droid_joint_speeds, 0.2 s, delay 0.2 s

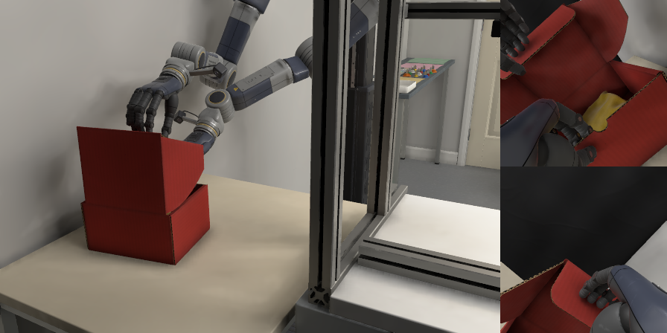R joints 25 33 -44 79 10 -40 14, 674 -140 259, 46 8 -89, 87 15 46, 55, tips 15 12 124, 21 82 125, 4 83 125, -12 82 121, -27 84 109. L joints -61 49 53 27 -105 -38 83, 585 -158 102, 34 3 -94, -94 -5 -34, 0, tips 19 -42 123, 27 -55 125, 5 -55 125, -12 -53 122, -27 -57 109. Torso joints 742. Base. Camera 1452 559 549, -81 -49 -34, -51 86 -3

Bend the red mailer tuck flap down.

[-0.01, -0.01, 0.01, 0.00, -0.02, 0.03, 0.02, 0.43, 0.000, 0.000, 0.000, 0.000, 0.000, 0.000, -0.001, -0.005, -0.001, 0.000, 0.000, 0.000, 0.000, 0.000, 0.000, 0.00, 0.00, 0.00, 0.00, 0.00, 0.00, 0.00, 1.00, 0.000, 0.000, 0.000, 0.000, 0.000, 0.000, 0.000, 0.000, 0.000, 0.000, 0.000, 0.000, 0.000, 0.000, 0.000, 0.000, 0.000, 0.000, 0.00]
